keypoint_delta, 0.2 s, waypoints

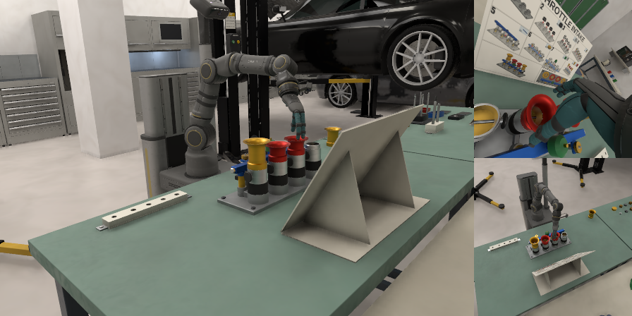R 172 242 1101, 0 100 0, 10 0 -99, 81, tips 13 -11 103, 18 90 104, 3 89 105. Base. Camera 419, -1 28 96, 100 4 0

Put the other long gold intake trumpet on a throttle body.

R500497500500501499499501499t500500500i500500500m500499500 B500500500
